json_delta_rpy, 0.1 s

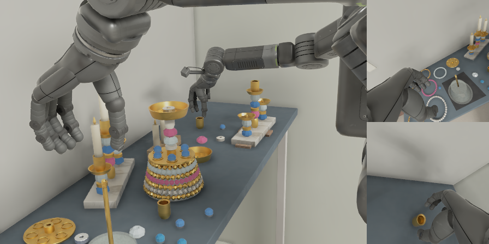R 584 -513 65, 0 0 -100, 76 -65 0, 54, tips 15 13 125, 24 81 126, 6 81 125, -10 40 66, -22 39 60. L 328 434 337, 0 -20 -98, -100 0 0, 47, tips 15 -16 124, 21 -78 126, 4 -78 125, -12 -78 122, -27 -80 109. Base. Camera 13 841 518, 40 -86 -32, -91 -41 -5

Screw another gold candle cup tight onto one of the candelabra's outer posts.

{"right": {"position": {"x": -0.2, "y": 0.7, "z": -5.3}, "grip": 0.53, "thumb": {"thumb_x": -0.1, "thumb_y": 2.5, "thumb_z": 0.0}, "index": {"index_x": -0.5, "index_y": -3.0, "index_z": 0.0}, "middle": {"middle_x": 0.0, "middle_y": -2.5, "middle_z": 0.5}}, "left": {"grip": 0.50}}
